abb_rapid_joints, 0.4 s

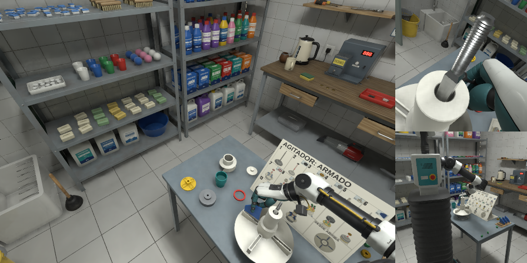R joints -19 55 101 97 -50 -45, 314 -332 155, -6 29 -96, 78 61 14, 0, tips 14 55 120, 29 55 127, 5 39 118, -10 42 59, -21 41 53. Torso joints 455. Base. Head -18 42. Camera 54 -7 847, 71 -24 -66, -31 -95 1
MoveAbsJ [-19.4,55.5,100.9,97.1,-49.7,-45.3], vmax, fine, tool0;
g_MoveTo 0.0;
Set_thumb [13.8,54.6,120.1];
Set_index [29.2,55.0,126.7];
Set_middle [5.0,38.6,118.5];
Set_ring [-9.9,42.0,58.6];
Set_little [-21.2,40.9,53.1];
Set_torso [455.4];
Set_base [0.0,0.0,0.0];
Set_head [-17.9,42.1];

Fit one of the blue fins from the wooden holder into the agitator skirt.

MoveAbsJ [-19.2,54.9,100.8,95.9,-50.5,-43.9], vmax, fine, tool0;
Set_thumb [18.9,72.4,110.0];
Set_index [19.4,35.6,118.5];
Set_middle [5.0,37.6,118.0];
Set_ring [-10.0,42.0,58.5];
Set_little [-20.8,41.2,52.9];
Set_base [0.0,-0.1,0.0];
